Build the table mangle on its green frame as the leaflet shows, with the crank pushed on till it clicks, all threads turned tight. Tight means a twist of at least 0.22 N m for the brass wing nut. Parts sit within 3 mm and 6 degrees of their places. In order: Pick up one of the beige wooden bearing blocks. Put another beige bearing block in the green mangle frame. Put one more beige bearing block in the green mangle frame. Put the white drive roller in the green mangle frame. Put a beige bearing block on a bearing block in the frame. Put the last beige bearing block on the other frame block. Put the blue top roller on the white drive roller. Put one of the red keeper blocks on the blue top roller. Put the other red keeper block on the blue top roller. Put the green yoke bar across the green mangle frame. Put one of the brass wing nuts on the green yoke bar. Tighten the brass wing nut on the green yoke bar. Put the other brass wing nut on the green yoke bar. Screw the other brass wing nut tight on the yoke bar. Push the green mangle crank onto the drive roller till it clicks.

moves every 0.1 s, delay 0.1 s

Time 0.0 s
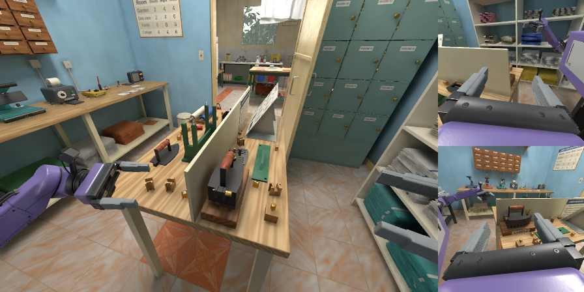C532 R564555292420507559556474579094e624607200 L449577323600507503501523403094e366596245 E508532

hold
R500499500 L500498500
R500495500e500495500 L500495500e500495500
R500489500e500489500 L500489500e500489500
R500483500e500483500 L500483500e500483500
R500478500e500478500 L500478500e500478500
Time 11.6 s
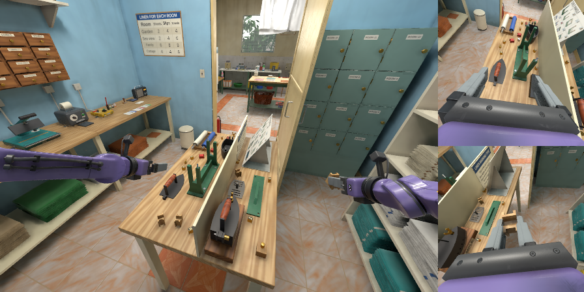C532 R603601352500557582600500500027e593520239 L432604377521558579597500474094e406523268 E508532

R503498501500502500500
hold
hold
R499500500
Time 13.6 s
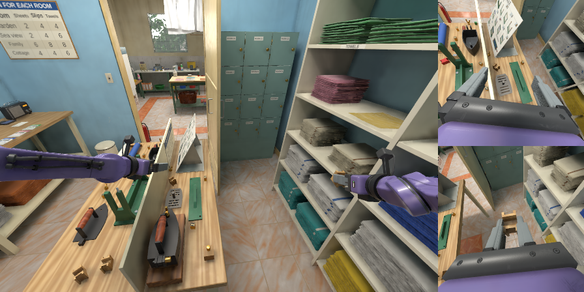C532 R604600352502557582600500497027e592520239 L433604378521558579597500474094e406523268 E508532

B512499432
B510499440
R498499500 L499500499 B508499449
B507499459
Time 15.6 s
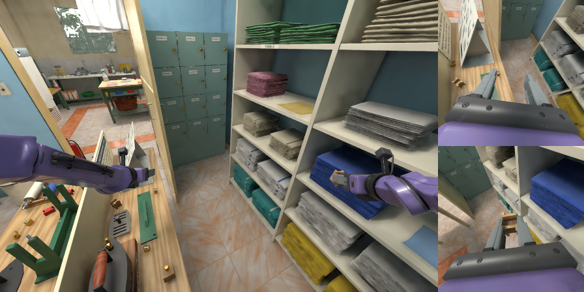C532 R604600352502557582600500497027e591519240 L414621381490558581599500512060e419526281 E508532

L462535504500477500500e511522530
L462535504500477500496e506525529
L462535504500476500500e502528528
L462535504500476500500e504530527
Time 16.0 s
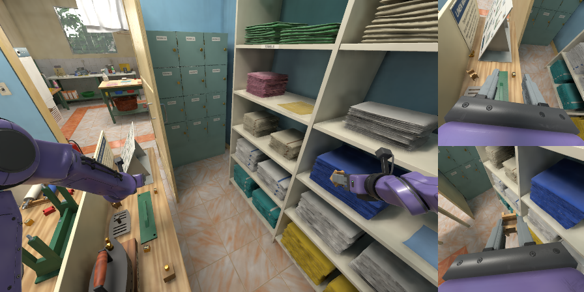C532 R604600352502557582600500497027e591519240 L402631382471558576594500535050e422534291 E508532

L463535504500476500500
L463534503500477500497
L464534503500477501500
L464534503500477501500
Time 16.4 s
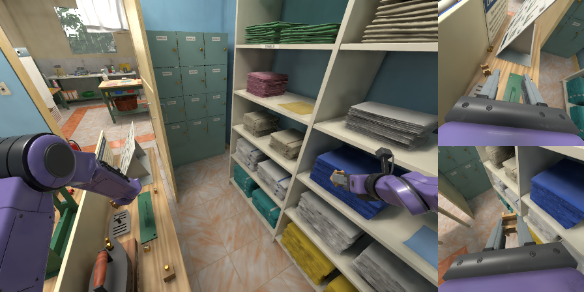C532 R604600352502557582600500497027e592519240 L389643384451558565580500560047e425545301 E508532

L464534503500477500500
L464534503501477500500
L464534502501477500500
L465534502500477500500
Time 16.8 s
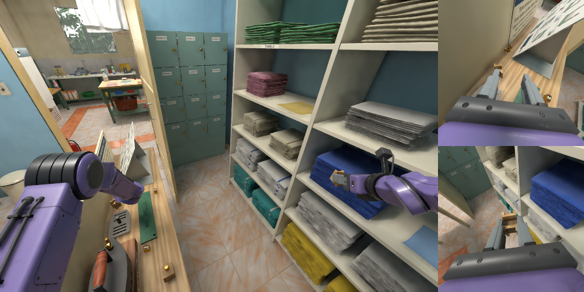C532 R604600352502557582600500497027e592519239 L375657385433557548558500581047e426560307 E508532

L471529501500482500500
L479522501500487500500
L489512500
L495505500500497500500
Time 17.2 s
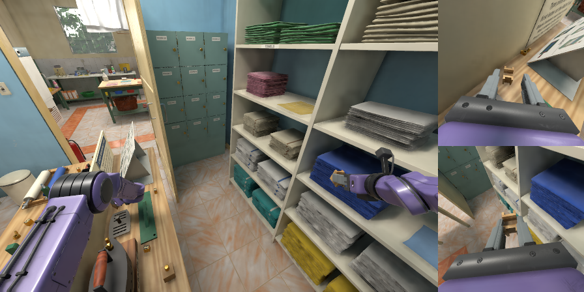C532 R604600352502557582600500497027e592519239 L367665385426557535542500591047e423574310 E508532

hold
hold
hold
hold
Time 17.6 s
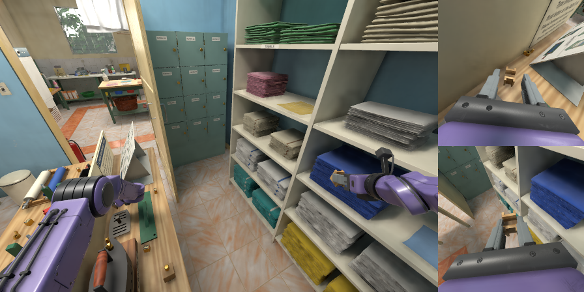C532 R604600352502557582600500497027e592519239 L366666386425557534542500591047e422574310 E508532

L496508502
L492517504
L488525506
L487527507501500500500
L488524506
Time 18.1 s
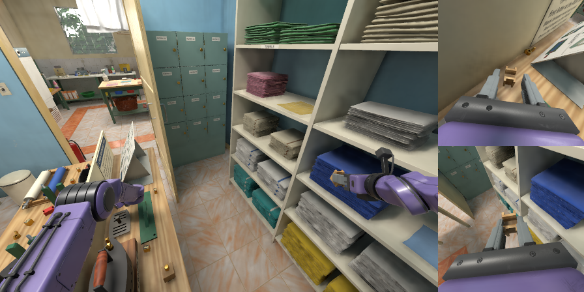C532 R604600352502557582600500497027e592519240 L363673387425557534541500591047e420584310 E508532

L490519504
L494511502
hold
hold
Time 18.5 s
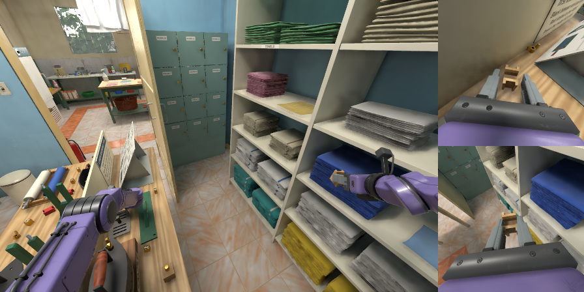C532 R604600352502557582600500497027e592519240 L361678389425557534542500591047e419591309 E508532

L500501500
hold
L500500500500500500460
L500499500500500500460
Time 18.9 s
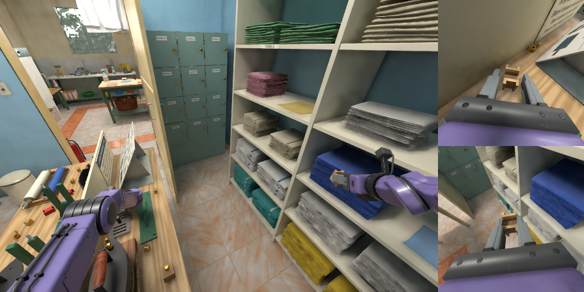C532 R604600352502557582600500497027e592519240 L361678388425557534542500591042e419591309 E508532

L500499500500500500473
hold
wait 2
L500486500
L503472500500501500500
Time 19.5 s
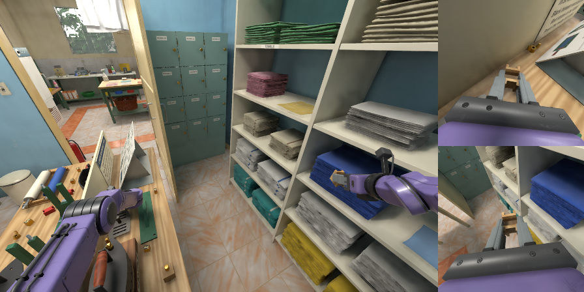C532 R604600352502557582600500497027e592519239 L361678389425557534542500591027e419590309 E508532

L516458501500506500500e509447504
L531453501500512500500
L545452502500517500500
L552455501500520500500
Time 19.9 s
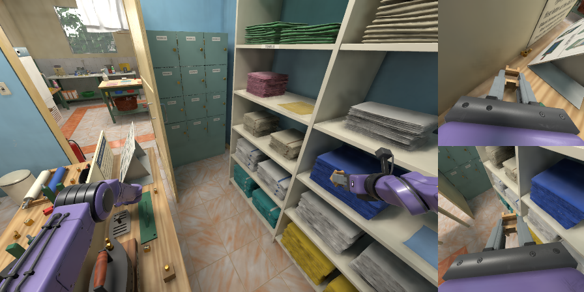C532 R604600352502557582600500497027e591519240 L369663389430557543552499585027e423571309 E508532

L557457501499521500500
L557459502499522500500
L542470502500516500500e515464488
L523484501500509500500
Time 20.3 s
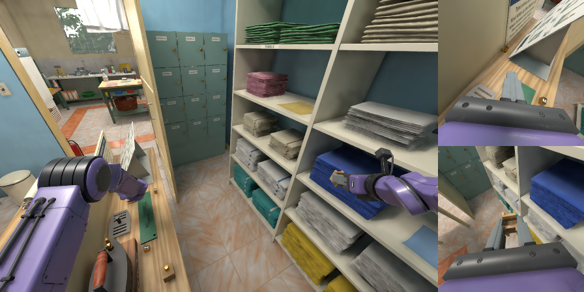C532 R604600352502557582600500497027e591519240 L387648390442557558571500570000e430553305 E508532

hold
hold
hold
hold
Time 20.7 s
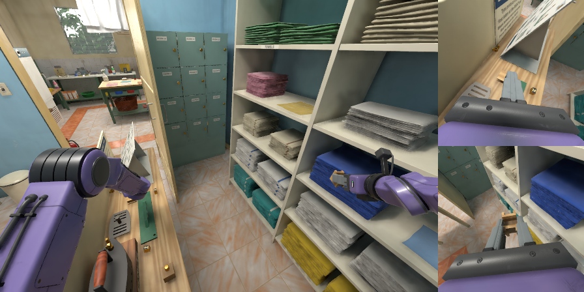C532 R604600352502557582600500497027e591519240 L389648390444557560573500569000e431551305 E508532

hold
L500499499500500500540
L500500500500500500540
L500500500500500500540
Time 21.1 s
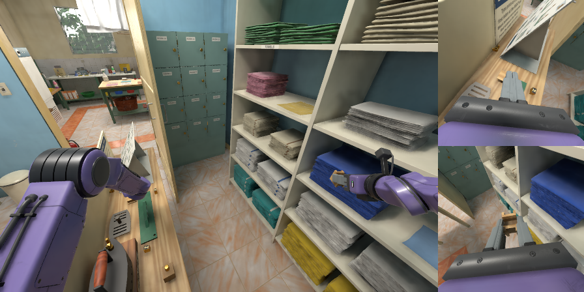C532 R604600352502557582600500497027e591519240 L389647390444557560573500569030e431551305 E508532

L500500500500500500540
hold
hold
hold
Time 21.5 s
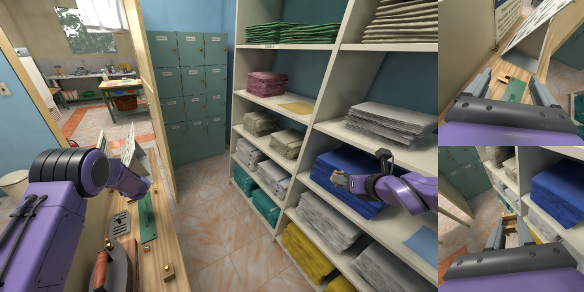C532 R604600352502557582600500497027e591519240 L389647390444557560573500569080e431551305 E508532

hold
L500488498497501498493
L500475495495501495485
L500457491491502492500
L500447488489502490494
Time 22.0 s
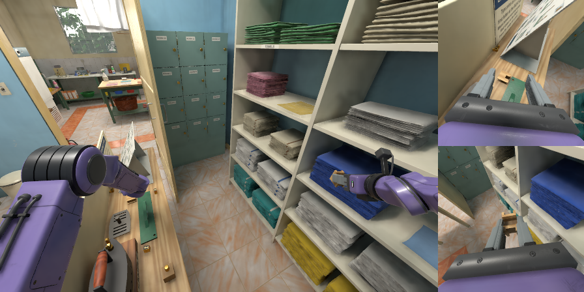C532 R604600352502557582600500497027e591519240 L389643389446561558573500568065e429544300 E508532

L501441487488503489500
L502440487487504488496
L502440487486504488500
L502440487486504488500
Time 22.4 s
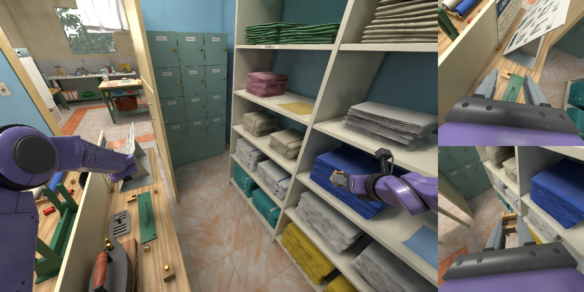C532 R604600352502557582600500497027e591519240 L389620384458576549576500565055e415532287 E508532

L503440487486504488500
L503442487487504488500
L503451489489503490500
L502463491491502493500
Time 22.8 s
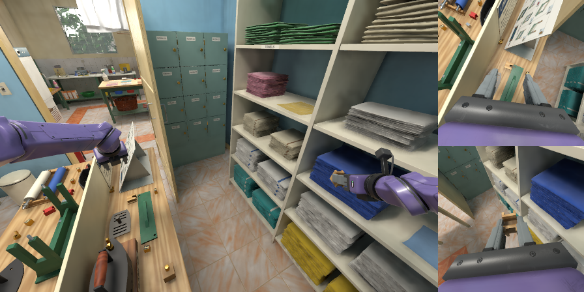C532 R604600352502557582600500497027e591519240 L390603380469587539579500562055e405530278 E508532

L501479495494501496500
L500490498
hold
hold
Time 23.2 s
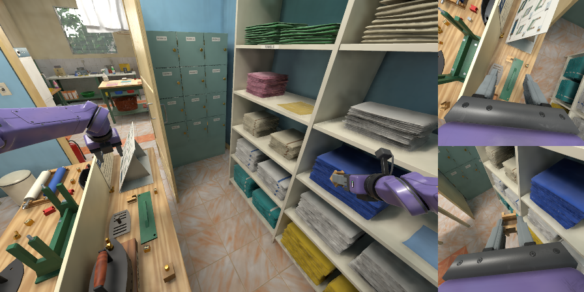C532 R604600352502557582600500497027e591519240 L390595378474590534579500561055e404530277 E508532

hold
hold
B500500503
B500500507
B500500513
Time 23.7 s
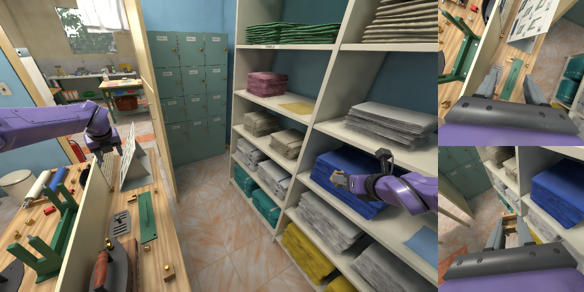C532 R604600352502557582600500497027e591519240 L390595378474590534579500561055e404530277 E508532

B500500519
B500500524
L498500499 B500500529
R499500500 B500500534
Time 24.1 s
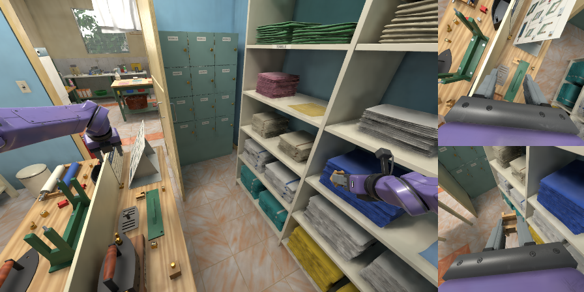C532 R604600352502557582600500497027e592519239 L390595378474590534579500561055e405530278 E508532

R499500500 B500500540
B500500544
B500500548
R499499500 L499500499 B500500553
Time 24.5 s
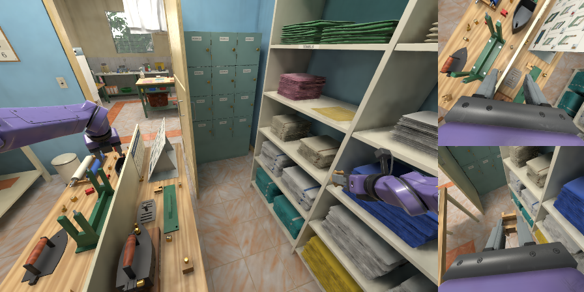C532 R604600352502557582600500497027e591519238 L390595378474590534579500561055e405530279 E508532

B500500558
R499499501 B499500562
B499500565
L499500499 B500500569
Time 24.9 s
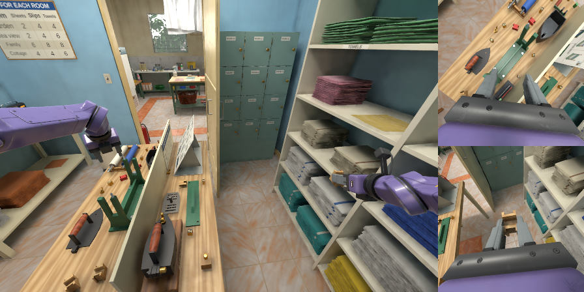C532 R603600352502557582600500497027e591519240 L390595378474590534579500561055e404530277 E508532

B500500572
B500500575
B500500578
B500500581
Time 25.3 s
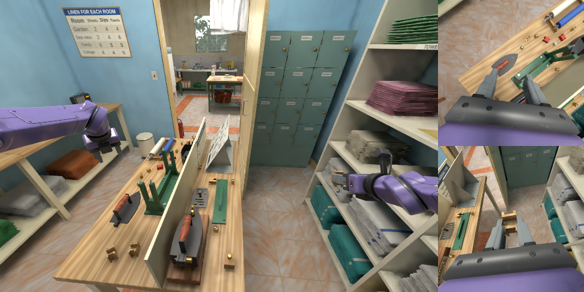C532 R603600353502557582600500497027e591519240 L390595378474590534579500561055e404530277 E508532

R499500499 B499500583
B499500585
L499499499 B500500587
B500500589
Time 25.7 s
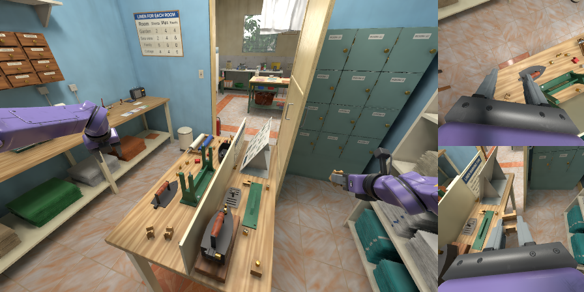C532 R603600353502557582600500497027e591519237 L390595378474590534579500561055e406530280 E508532

B500500589
B500500590
B500500590
B499500590
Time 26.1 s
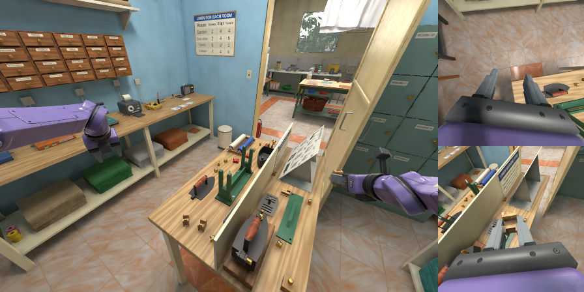C532 R603600352502557582600500497027e590519240 L390595378474591534579500561055e404530277 E508532

B499500590
R500499499 B500500589
B500500588
B500500587
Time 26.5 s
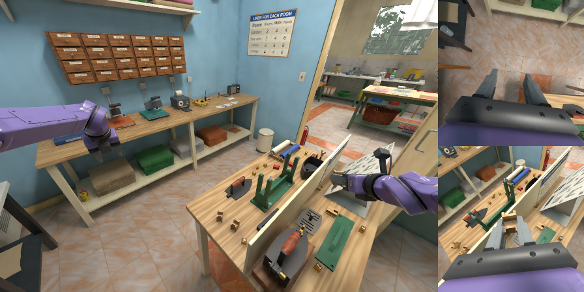C532 R603600353502557582600500497027e591519241 L390595378474590534579500561055e404530277 E508532

B500500586
B500500583
L500500499 B499500580
B499500578
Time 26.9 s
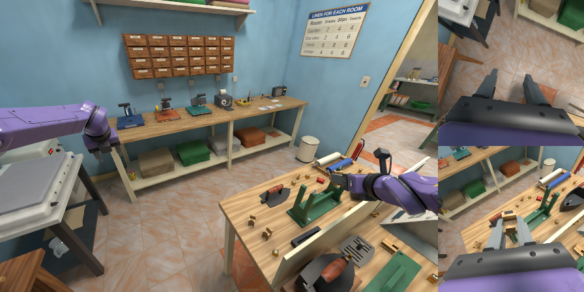C532 R603600352502557582600500497027e591519238 L390595378474591534579500561055e406530279 E508532

B500500576
B500500572
B500500568
L501500500 B500500565
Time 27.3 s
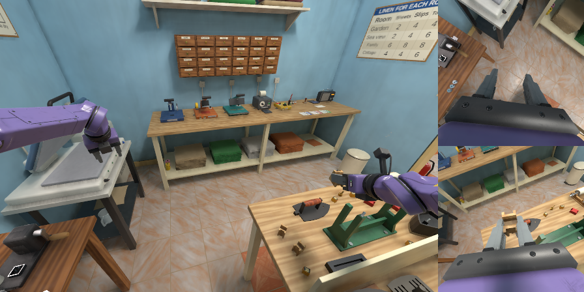C532 R603600352502557582600500497027e591519240 L390595378474590534579500561055e404530277 E508532

B500500561
R501499499 L501499500 B500500557
B500500552
B500500548
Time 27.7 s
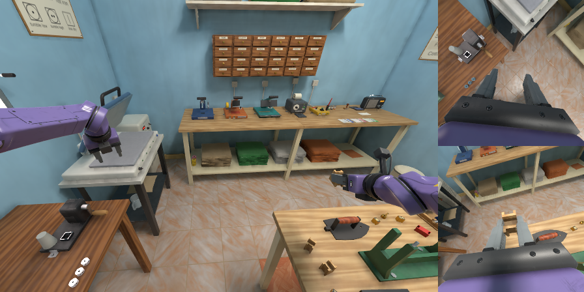C532 R603600352502557582600500497027e591519240 L390595378474590534579500561055e404530277 E508532

B499500543
R501500499 L501500500 B499500538
B500500533
B500500528
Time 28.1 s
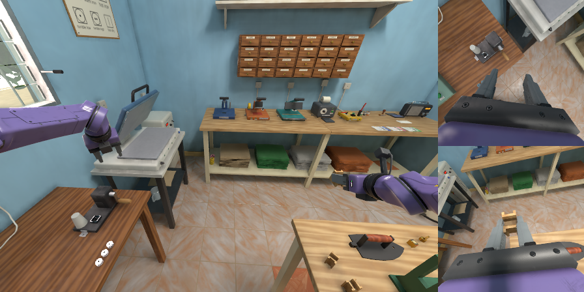C532 R604600352502557582600500497027e591519240 L390595378474590534579500561055e404530277 E508532

B500500523
L501500501 B500500518
R502500499 L502499501 B500500513
B500500507
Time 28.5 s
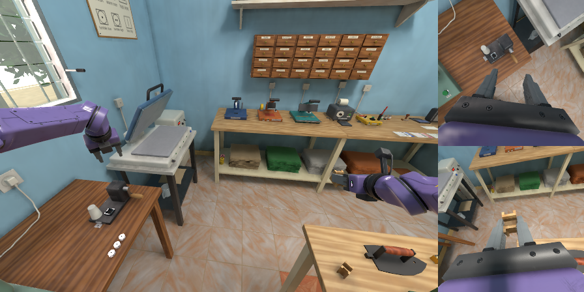C532 R604600352502557582600500497027e591519240 L390595378474590534579500561055e405530277 E508532

B502500502
B506500499
B513500499
B521500498
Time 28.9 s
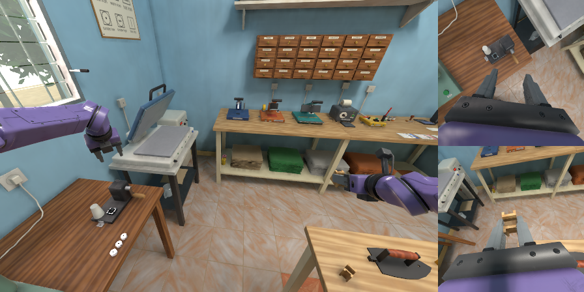C532 R604600352502557582600500497027e591519241 L390595379474590534579500561055e404530279 E508532

L500502503 B529500498
B536500498
B543500498
B549500497
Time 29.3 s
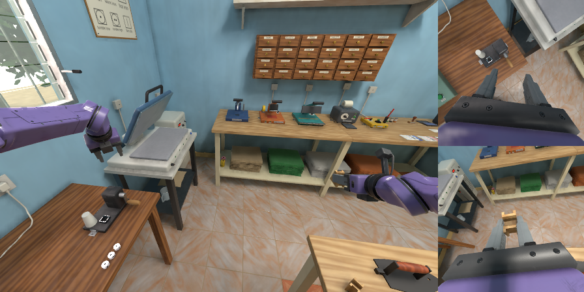C532 R604600352502557582600500497027e592519240 L390595379474590534579500561055e404530278 E508532

B555500497
B560500497
B564500497
B568500496
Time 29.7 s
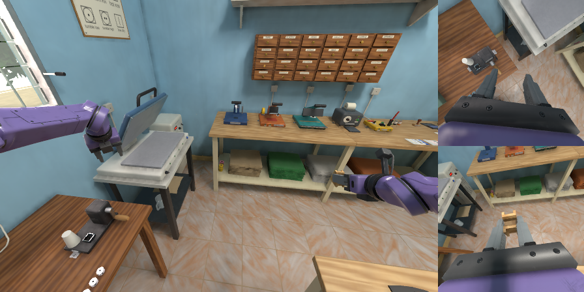C532 R604600352502557582600500497027e592519240 L390595379474590534579500561055e404530278 E508532

B571500496
B573500496
B574500496
B575500496
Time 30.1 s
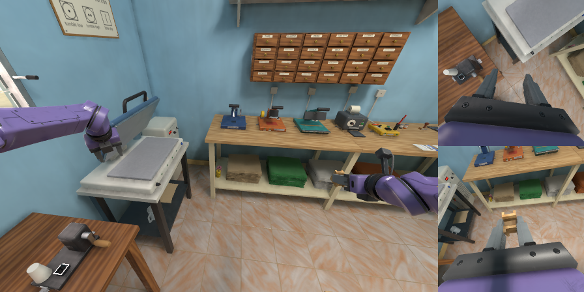C532 R604600352502557582600500497027e591519236 L390595378474590534579500561055e404530273 E508532

B575500496
B573500497
B571500497
B569500496
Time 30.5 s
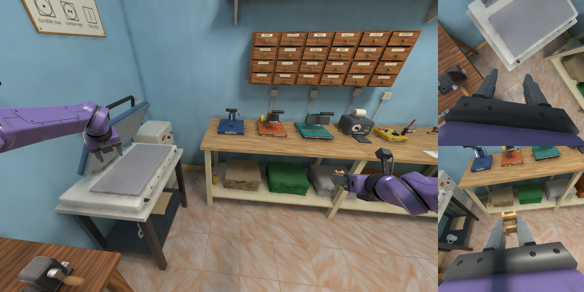C532 R604600352502557582600500497027e591519236 L390595378474591534579500561055e404530273 E508532

B566499496
B561500497
B556500499
B550500499
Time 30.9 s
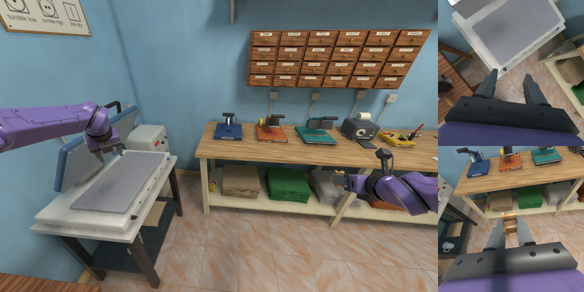C532 R604600352502557582600500497027e591519237 L390595378474591534579500561055e404530274 E508532

B544500497
B538500498
B531500498
B524500499
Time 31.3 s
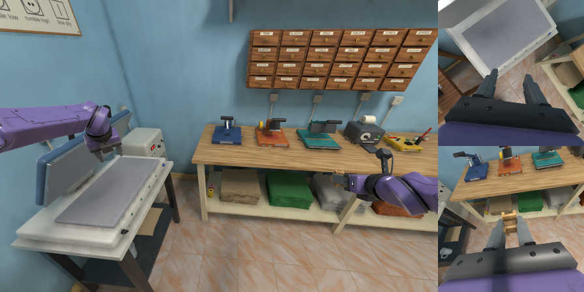C532 R604600352502557582600500497027e591519238 L390595378474591534579500561055e404530275 E508532

B516500499
B508500500
R499498497 B503500499
B504500496
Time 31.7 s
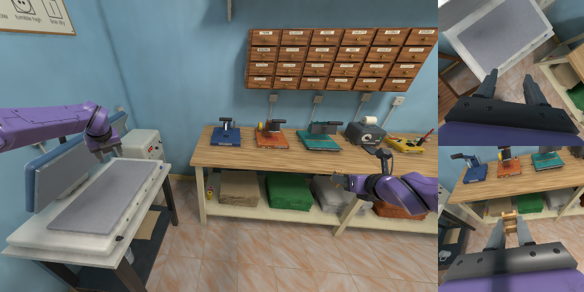C532 R604600352502557582600500497027e592519240 L390595378474590534579500561055e404530277 E508532

B508500489
B512500482
B516499476
R502502502 L502501503 B520499470
